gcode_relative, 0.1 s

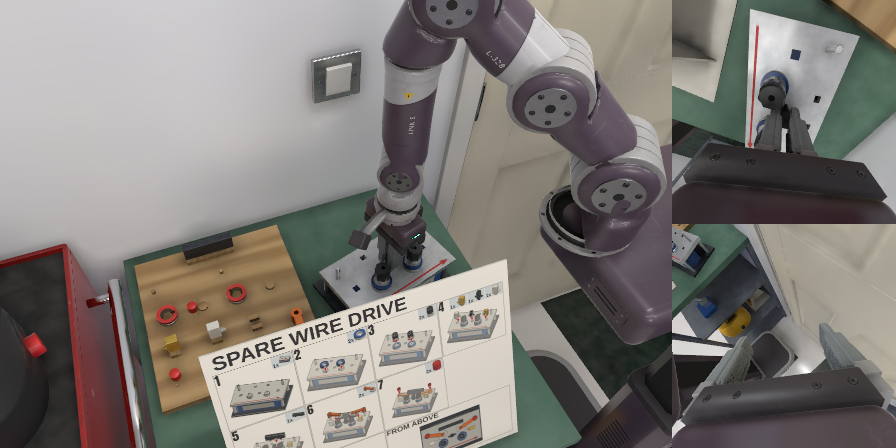R 271 -234 188, 32 59 -74, 82 -56 -9, 94. L 208 413 97, 0 -1 -100, 96 28 -1, 13. Base. Camera -293 706 884, 59 -23 -77, -36 -93 0

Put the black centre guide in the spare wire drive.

T2 G91 G1 X0.2 Y0.1 Z-1.6 A0.0 B0.0 C0.0 S0.2
